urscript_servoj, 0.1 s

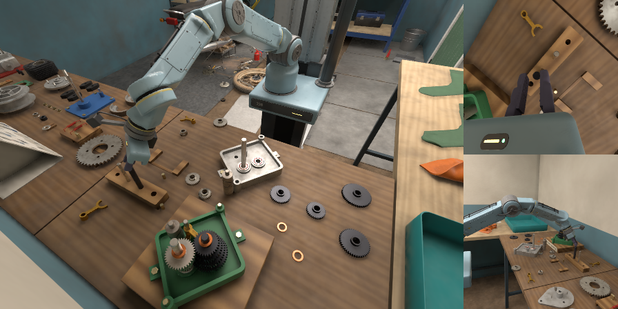R joints 16 57 20 56 -63 54 -137, 813 -155 135, 45 -36 -82, -62 -78 0, 20. Torso joints 522. Base. Camera 1006 273 538, -60 -35 -72, -48 88 -3
servoj([0.2738, 0.9912, 0.3479, 0.9763, -1.0972, 0.9375, -2.3867])
rq_move(184)
set_torso([0.522])
set_base([0.000, 0.000, 0.0000])

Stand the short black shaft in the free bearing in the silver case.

servoj([0.2721, 0.9983, 0.3443, 0.9798, -1.0998, 0.9264, -2.3746])
